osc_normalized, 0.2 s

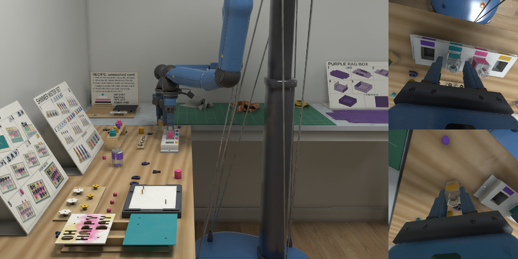R 379 -224 54, 0 0 -100, -68 73 0, 31. L 334 -45 70, 0 0 -100, -1 100 0, 48. Base. Camera 250 1959 536, -1 -97 -23, -100 1 1

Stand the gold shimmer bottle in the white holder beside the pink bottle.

[-0.006, 0.022, 0.070, 0.000, 0.001, -0.021, 0.47, 0.024, 0.055, 0.165, 0.012, -0.003, 0.060, -0.02, 0.000, 0.000, 0.000]
